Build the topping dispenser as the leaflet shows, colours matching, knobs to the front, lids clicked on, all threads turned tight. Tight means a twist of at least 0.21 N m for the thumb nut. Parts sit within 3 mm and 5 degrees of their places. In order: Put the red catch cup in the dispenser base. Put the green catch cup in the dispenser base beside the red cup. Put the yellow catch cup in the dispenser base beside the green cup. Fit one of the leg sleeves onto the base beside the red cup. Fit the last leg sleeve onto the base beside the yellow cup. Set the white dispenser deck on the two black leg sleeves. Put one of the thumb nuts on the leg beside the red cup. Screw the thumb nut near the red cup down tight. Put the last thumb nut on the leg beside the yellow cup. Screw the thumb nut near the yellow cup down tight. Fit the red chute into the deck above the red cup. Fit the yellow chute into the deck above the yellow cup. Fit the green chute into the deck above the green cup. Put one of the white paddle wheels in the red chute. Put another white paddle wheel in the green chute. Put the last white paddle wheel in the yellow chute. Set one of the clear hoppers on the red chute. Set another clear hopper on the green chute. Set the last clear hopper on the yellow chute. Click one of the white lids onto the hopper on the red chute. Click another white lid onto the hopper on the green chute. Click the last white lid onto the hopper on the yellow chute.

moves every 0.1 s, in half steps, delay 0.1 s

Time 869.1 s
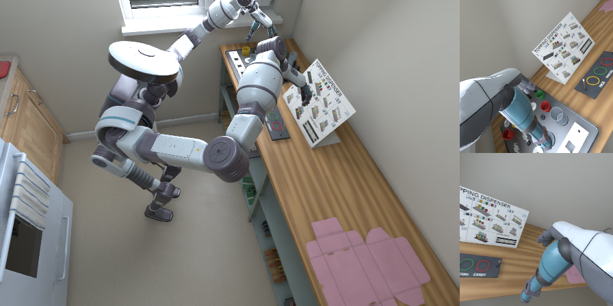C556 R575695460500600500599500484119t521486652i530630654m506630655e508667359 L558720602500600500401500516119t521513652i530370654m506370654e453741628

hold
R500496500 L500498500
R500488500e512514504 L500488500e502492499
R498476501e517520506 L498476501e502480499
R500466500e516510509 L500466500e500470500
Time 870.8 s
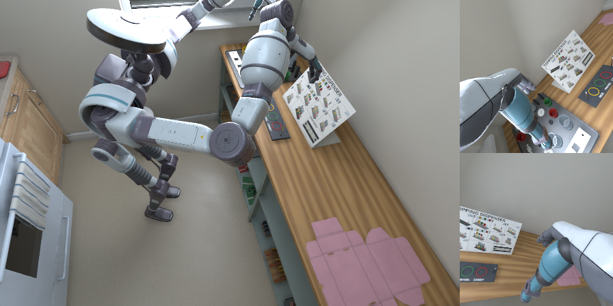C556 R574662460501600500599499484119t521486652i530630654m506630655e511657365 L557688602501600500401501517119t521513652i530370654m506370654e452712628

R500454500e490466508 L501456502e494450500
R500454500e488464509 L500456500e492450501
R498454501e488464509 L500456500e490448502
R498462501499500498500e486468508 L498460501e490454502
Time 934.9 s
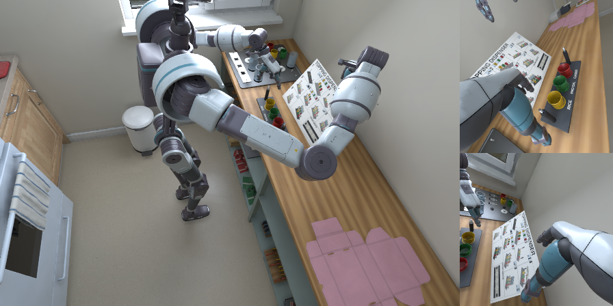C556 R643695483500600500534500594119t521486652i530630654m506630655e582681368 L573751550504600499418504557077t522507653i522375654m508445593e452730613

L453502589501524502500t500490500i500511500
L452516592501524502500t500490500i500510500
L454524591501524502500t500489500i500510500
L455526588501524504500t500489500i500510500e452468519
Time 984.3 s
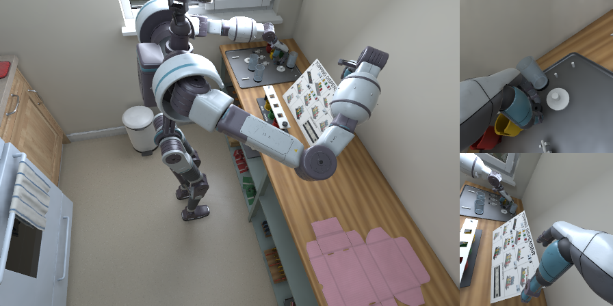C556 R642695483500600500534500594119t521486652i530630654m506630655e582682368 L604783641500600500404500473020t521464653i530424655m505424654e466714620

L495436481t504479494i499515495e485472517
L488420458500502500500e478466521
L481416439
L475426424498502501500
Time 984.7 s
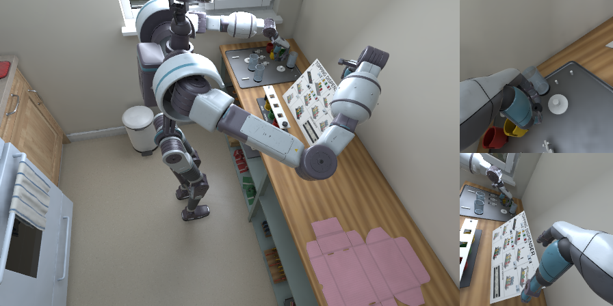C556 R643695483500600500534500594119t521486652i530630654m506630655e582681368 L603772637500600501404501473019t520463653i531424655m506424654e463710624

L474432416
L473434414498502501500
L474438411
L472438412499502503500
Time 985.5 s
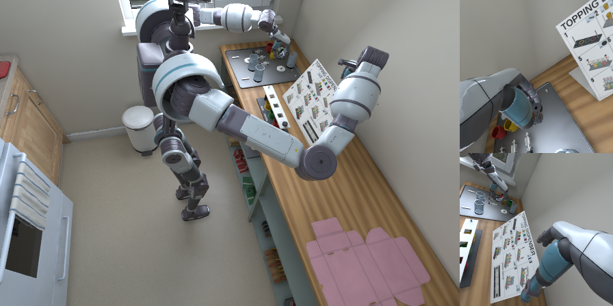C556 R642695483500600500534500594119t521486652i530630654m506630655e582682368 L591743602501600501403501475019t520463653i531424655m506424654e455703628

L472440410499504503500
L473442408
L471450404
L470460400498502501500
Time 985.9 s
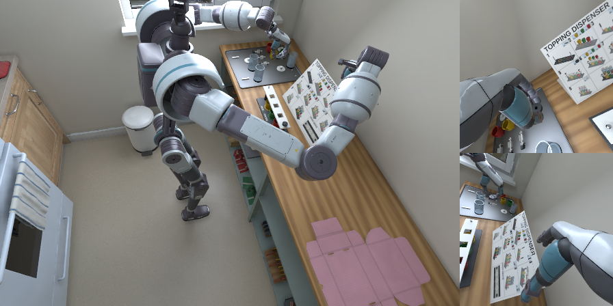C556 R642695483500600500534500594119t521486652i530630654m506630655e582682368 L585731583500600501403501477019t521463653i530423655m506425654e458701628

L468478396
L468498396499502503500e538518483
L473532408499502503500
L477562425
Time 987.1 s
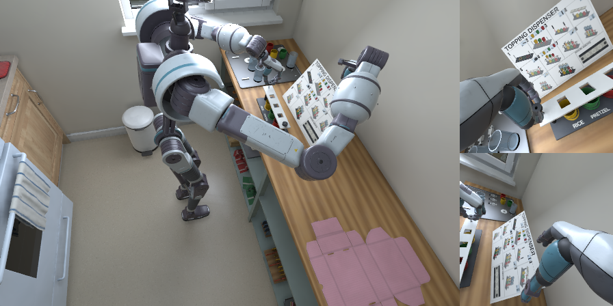C556 R642695483500600500534500594119t521486652i530630654m506630655e582681368 L575750549500600500402500479019t521463653i530423655m506425654e463717620

hold
hold
L498508501499500496500
L497516503
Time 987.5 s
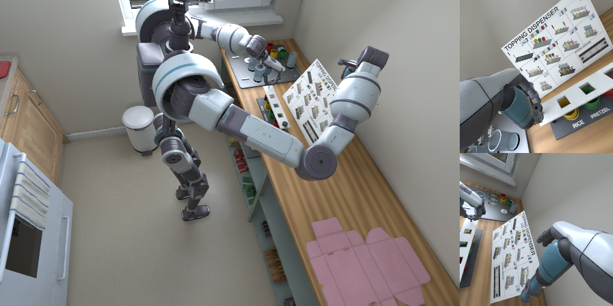C556 R642695483500600500534500594119t521486652i530630654m506630655e582682368 L574750549500600500402500479019t521463653i530423655m506425654e463717620

L497520503499500496500
L499516503e491498504
L498514501
L500512500
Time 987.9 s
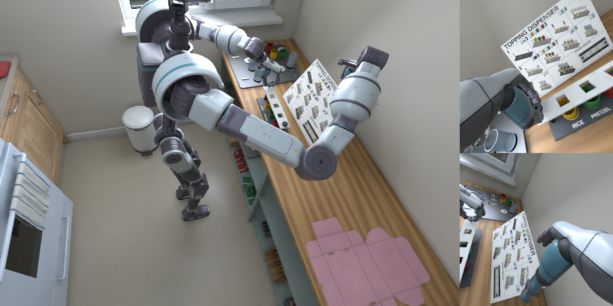C556 R642695483500600500534500594119t521486652i530630654m506630655e582682368 L574753549502600499402502479019t521463653i530423655m506425654e460717620

hold
hold
hold
L500508500
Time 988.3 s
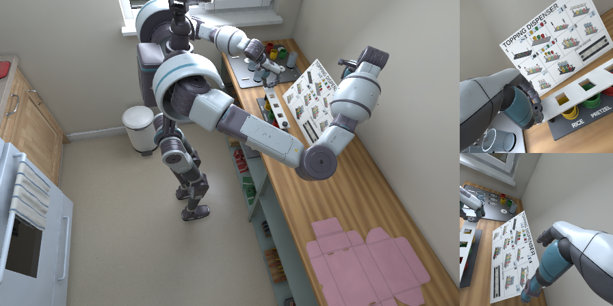C556 R643695483500600500534500594119t521486652i530630654m506630655e582682368 L574755549502600499402502479019t521463653i530423655m506425654e460718620

L500516500t503484496i499512497m500504499
L500514500499500498500t501495499i500504499m500502500
Lt500501500i500499500m500499500
hold
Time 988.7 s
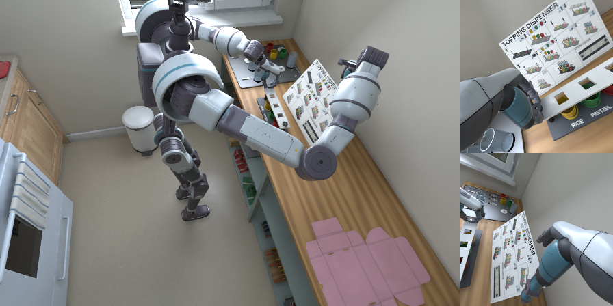C556 R642695483500600500534500594119t521486652i530630654m506630655e582682368 L574756549503600499402503479020t521464653i530423655m505424654e459718620

Lt500501500i500499500m500499500
Li500499500m500499500
Lt500502500i500497500m500497500
Lt500506500i500492500m500491500
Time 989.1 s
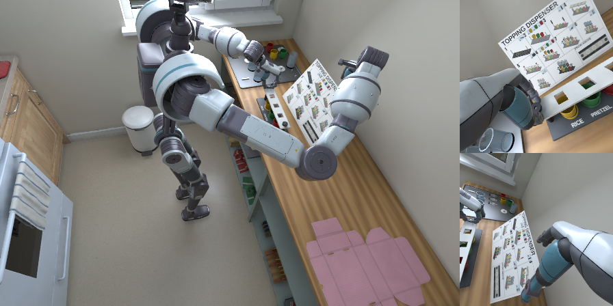C556 R643695483500600500534500594119t521486652i530630654m506630655e582682368 L574757549503600499402503479024t521466653i530421655m505423654e459718620

Lt500511500i500490500m500488500
Lt500511500i500490499m500488500
Lt500505500
hold
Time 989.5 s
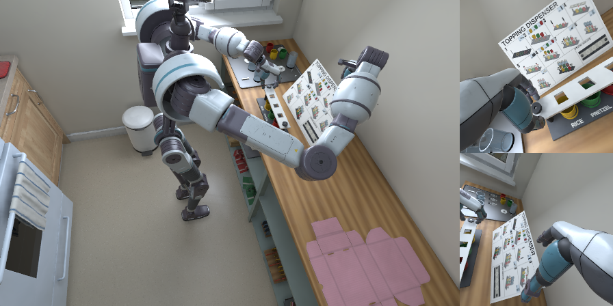C556 R642695483500600500534500594119t521486652i530630654m506630655e582682368 L574757549503600499402503479046t521477653i530410655m505410654e459718620

hold
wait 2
L510496503501500504500
L521494509503500507500
L526496522
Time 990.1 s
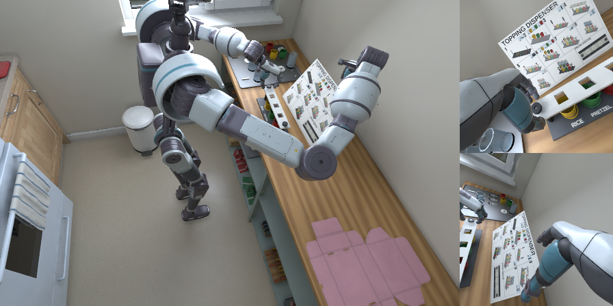C556 R642695483500600500534500594119t521486652i530630654m506630655e582682368 L575757549502600499402502479048t521477653i530408654m505408654e460718620

L522500534
L526500533
L535500523t500495500
L540500504t501493499
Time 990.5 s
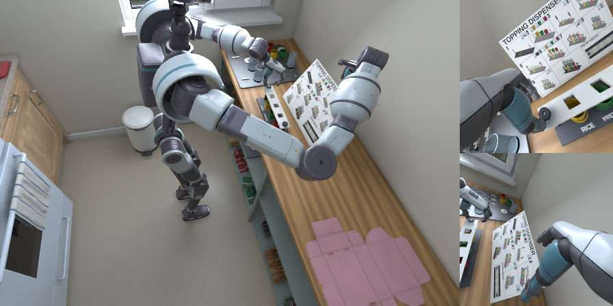C556 R642695483500600500534500594119t521486652i530630654m506630655e582682368 L579756555500600500402500479053t521481654i530408654m505408654e462717620

L540500487t502492499
L529502469t504492499
L514502458t506495500
L493502455t507499501e516510487
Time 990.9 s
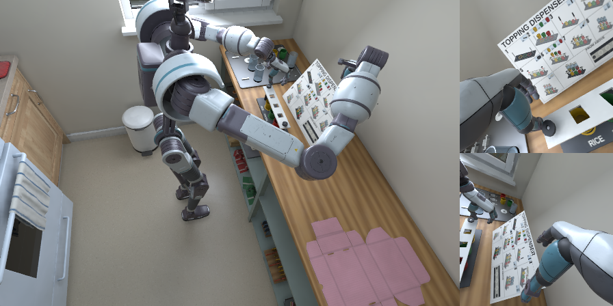C556 R643695483500600500534500594119t521486652i530630654m506630655e582682368 L587756554500600500402500480045t517473652i530408654m505408654e468719617

L477502464t506503501e502506495
L464500480t504506501
L457504495t501508501
L463502514t498509501
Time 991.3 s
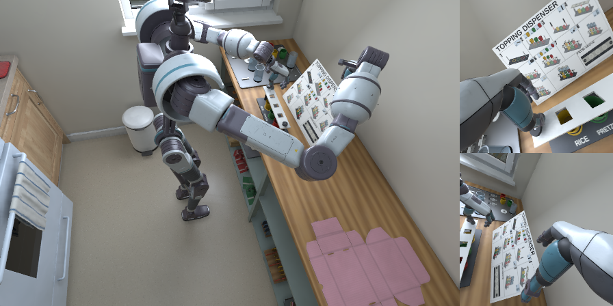C556 R643695483500600500534500594119t521486652i530630654m506630655e582682368 L584756547500600500402500479041t526469652i530408654m505408654e470721616

L472502528t496508501
L487502539t494506501
L503500542t493502500
L523500536t493499500
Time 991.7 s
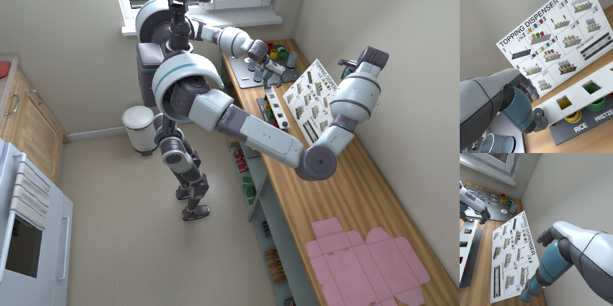C556 R642695483500600500534500594119t521486652i530630654m506630655e582682368 L578757551500600500402500479052t526480654i530408654m505408654e463718619

L535502525t495496499
L540500504t497494499
L539500485t500492499
L529500469t503492500
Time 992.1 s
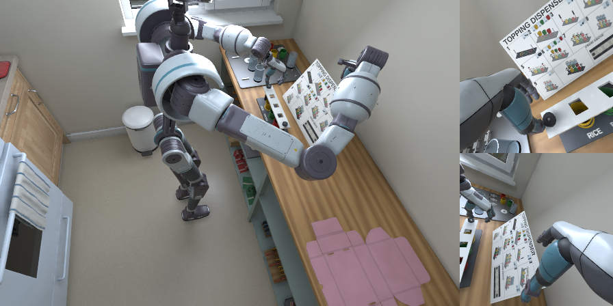C556 R642695483500600500534500594119t521486652i530630654m506630655e582682368 L583757556500600500402500479053t516482653i530408654m505408654e465718619

L515500460t506494500e531510486
L494502457t508498501
L477502462t509503501
L463502476t507506501
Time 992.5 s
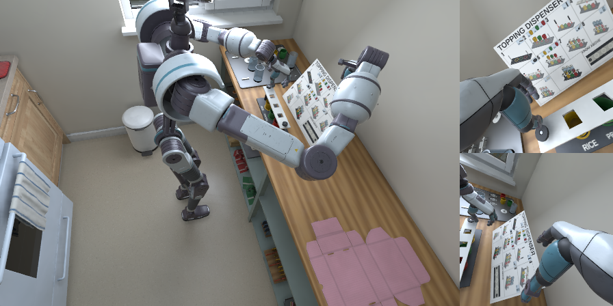C556 R643695483500600500534500594119t521486652i530630654m506630655e582682368 L587756550500600500402500480041t518469652i530408654m505408654e471720616

L457502495t504509501
L461502515t500509501
L470502529t497507501
L487502539t495505501
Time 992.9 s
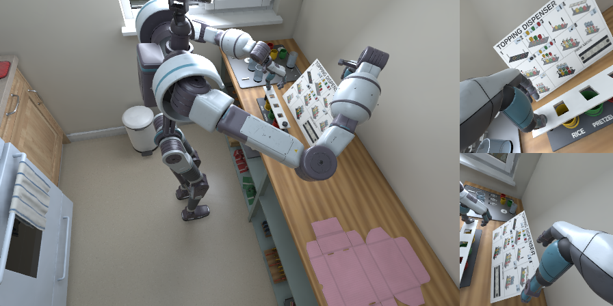C556 R642695483500600500534500594119t521486652i530630654m506630655e582682367 L580757547500600500402500479046t528474653i530408654m505408654e466720617

L503502542t493502500
L522500534t493499499
L535500523t494496499
L541500506t497493499
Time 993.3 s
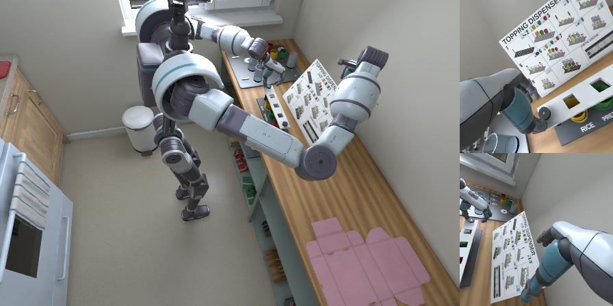C556 R642695483500600500534500594119t521486652i530630654m506630655e582682368 L579757555500600500402500479055t522483654i530408654m505408654e462717620

L540502487t500492499
L529502469t503491500
L515500460t506493500e530512484
L494500457t509497501e517510489
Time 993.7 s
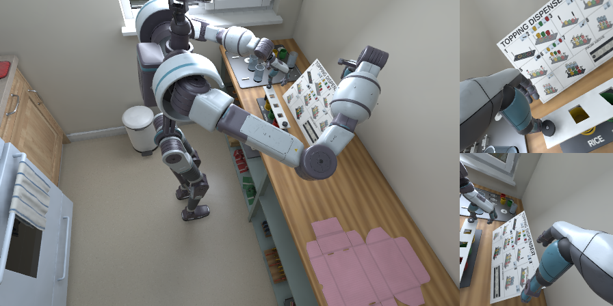C556 R643695483500600500534500594119t521486652i530630654m506630655e582682368 L587757554500600500402500480047t514475652i530408654m505408654e468719617

L477502462t509502501e502510493
L465504475t507506501e486506501
L457502493t503509501
L454502514t500510501
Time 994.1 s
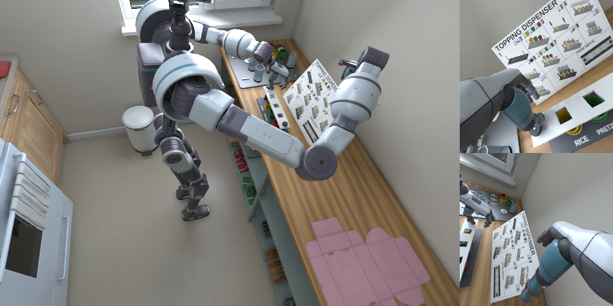C556 R643695483500600500534500594119t521486652i530630654m506630655e582682367 L584757546500600500402500480040t525468652i530408654m505408654e470721616

L458502525t497509501
L473504519t495507501
L488506509t495503500
L497506499t497499500
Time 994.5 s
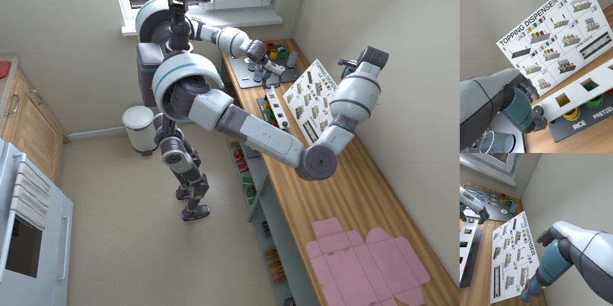C556 R642695483500600500534500594119t521486652i530630654m506630655e582682368 L576757550500600500402500479050t524478654i530408654m505408654e462719619

Lt498497500
hold
Lt500498500
hold
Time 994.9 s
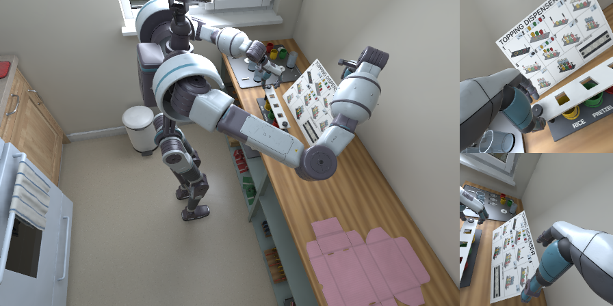C556 R643695483500600500534500594119t521486652i530630654m506630655e582682368 L576758550500600500402500479049t521477654i530408654m505408654e461719619

L505498502
L510496505
L515496518
L519500531
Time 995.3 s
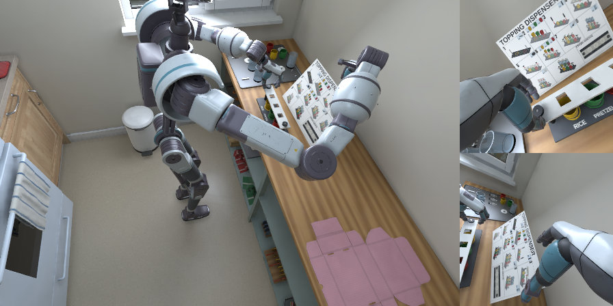C556 R642695483500600500534500594119t521486652i530630654m506630655e582682368 L577757550500600500402500479048t521477654i530408654m505408654e462719619

L526500535
L535500525t499495499
L541500506t500493499
L540500487t502492499
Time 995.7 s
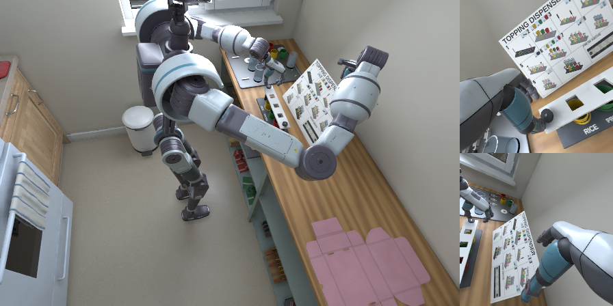C556 R642695483501600500534500594119t521486652i530630654m506630655e582682368 L581757556500600500402500479053t519481654i530408654m505408654e463717619

L530500471t504492499
L515500460t507494500
L496502457e519510488
L479502463t506503501
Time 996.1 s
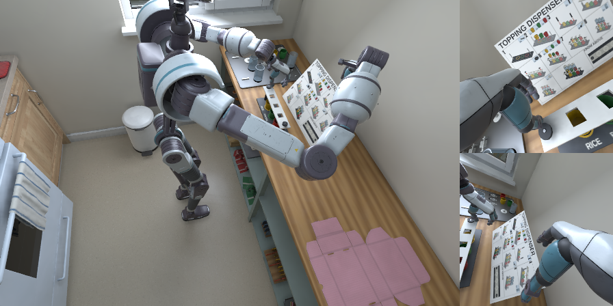C556 R643695483500600500534500594119t521486652i530630654m506630655e582681368 L588757552500600500402500480042t518470652i530408654m505408654e470720616

L466502479t504506501
L458502493t502508501
L463500514t499507501
L470502529t497508501
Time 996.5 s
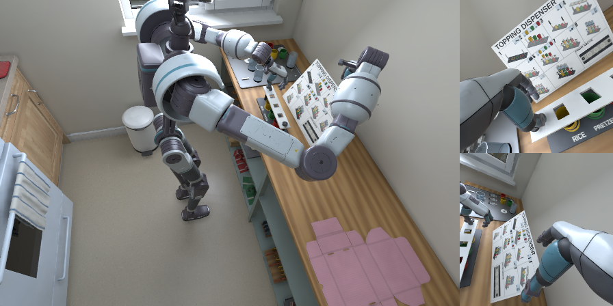C556 R643695483500600500534500594119t521486652i530630654m506630655e582682368 L582757546500600500402500479043t526471653i530408654m505408654e468721616

L485502538t494506501
L503502542t493503500
L521502537t492500500
L534502527t493496499
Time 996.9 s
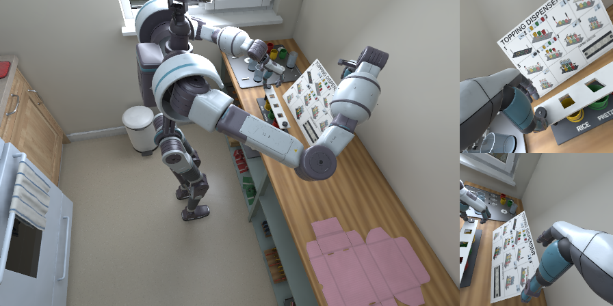C556 R642695483500600500534500594119t521486652i530630654m506630655e582682368 L578757553500600500402500479054t525482654i530408654m505408654e462718619

L542502507t495493499
L541500490t499491499
L537500473t502491499
L529500459t506492500e541514480
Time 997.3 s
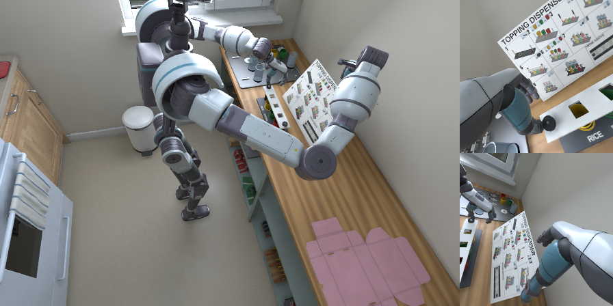C556 R642695483500600500534500594119t521486652i530630654m506630655e582682368 L585758555499600500402499479053t514481653i530408654m505408654e466718618

L507502446t508496500
L481500445t507500501
L456500464t503502501
L443500490t502503501
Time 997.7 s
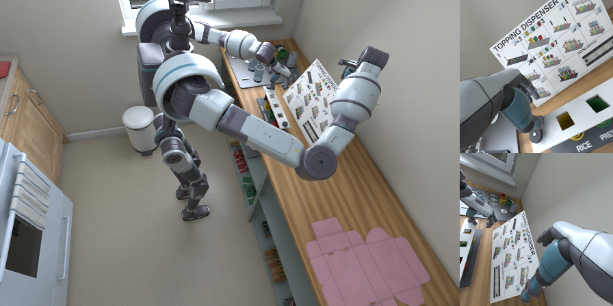C556 R643695483500600500534500594119t521486652i530630654m506630655e582682368 L587758546500600500402500479044t521472652i530408654m505408654e472722614

L444500522t501504501
L456502541t500503500
L478504532t499503500
L498504511t499501500
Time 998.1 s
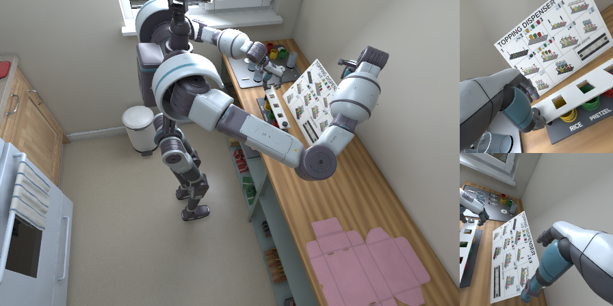C556 R642695483500600500534500594119t521486652i530630654m506630655e582682368 L576758548500600500402500479047t523476654i530408654m505408654e463720618

L506502500t499500500
hold
hold
Lt500499500
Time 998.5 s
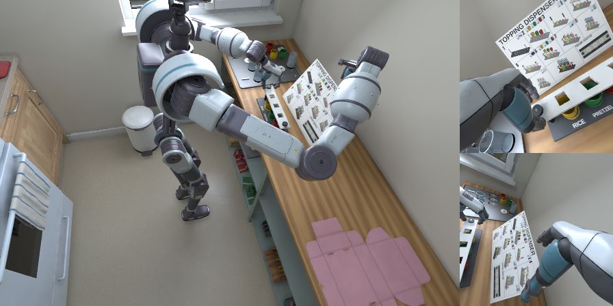C556 R643695483500600500534500594119t521486652i530630654m506630655e582682368 L576758550500600500402500479049t522477653i530408654m505408654e461719619

L498500501t500497500m500501501
L494500496t500495500i500504501m500504501
L490498491500498500500t500493499i500503500m500502500
L493498492500482500500t501485497i500509498m501505498e510508494
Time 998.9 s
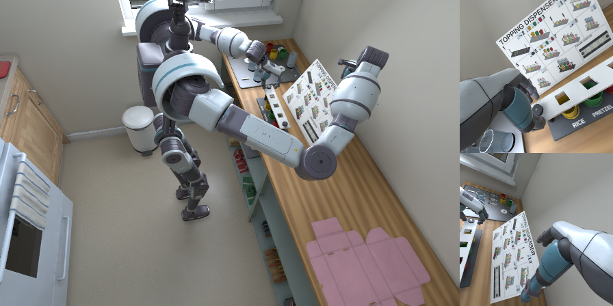C556 R642695483500600500534500594119t521486652i530630654m506630655e582681368 L575758549500600500402500479045t522475653i530409654m505409655e461719619

L499498498500470500500t502476494i499515496m501508497
L502500499500476500500t500504501i500499501m500503500
Lt499510502i500494502m500498501
Lt499513502i500491502
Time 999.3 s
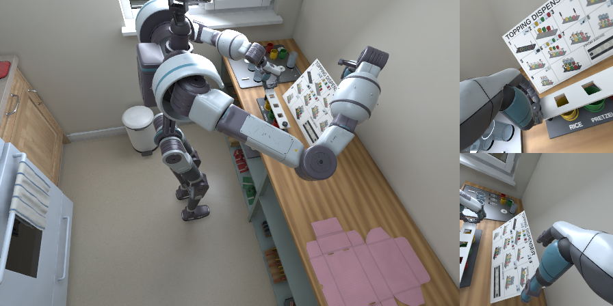C556 R642695483500600500534500594119t521486652i530630654m506630655e582682368 L574758548500600500406500465024t522463651i529420652m506415653e463722617

Lt500502501i500501501m500501501
Lt500494500i500504500m500504500
Li500505500m500505500
Lt500494500i500506500m500505500
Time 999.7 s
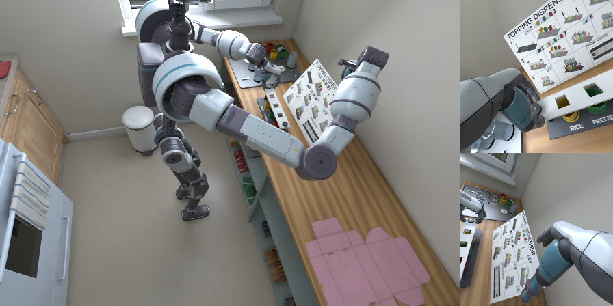C556 R643695483500600500534500594119t521486652i530630654m506630655e582682368 L575758549500600500407500464036t521471654i530414655m506414655e464722616

Lt500495500i500501500m500505500
Lm500505500
Lt500500499m500505500
Lt500501500m500505500
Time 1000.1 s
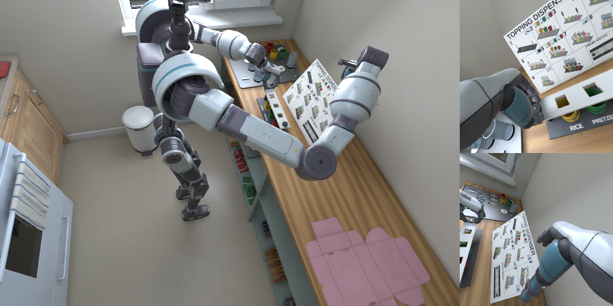C556 R642695483500600500534500594119t521486652i530630654m506630655e582682368 L574757548500600500407500464026t521465654i530418655m506420654e464722616

Lt500494499i500504499m500501499
Lt501484496i500510497m500503498
Lt502475493i500516496m500506497
Lt503474492i500513496m500508497
